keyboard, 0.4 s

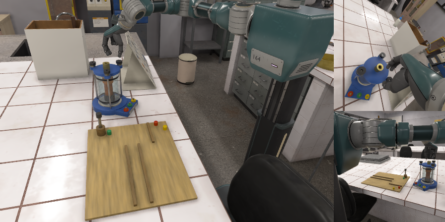R -216 373 1013, 1 100 0, -89 1 45, 41, tips 15 19 124, 24 74 126, 7 75 126, -10 40 66, -21 39 59. Base. Camera 644, 2 55 84, 100 -4 0

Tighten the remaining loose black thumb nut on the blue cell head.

> a4 f1 s14 q16
